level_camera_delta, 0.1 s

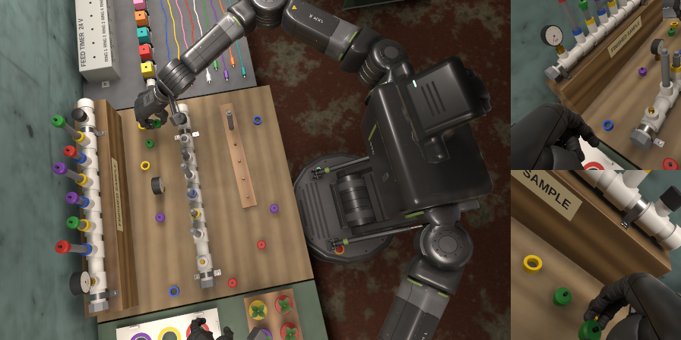R -291 937 416, 0 100 -1, -98 0 -18, 16, tips 15 32 124, 24 63 125, 5 63 125, -10 40 61, -21 40 55. L -88 827 -128, 8 97 23, 95 0 -33, 26, tips 15 -19 124, 15 -76 125, 6 -44 74, -10 -41 66, -21 -40 59. Base. Camera 991, 0 96 28, 100 0 0

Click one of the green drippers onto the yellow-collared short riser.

R507467447500500500485t504534484i497482493m500483492r500500498l500500499 L500500500500500500499t500500500i500500500m500500500r500500500l500500499 B500500500
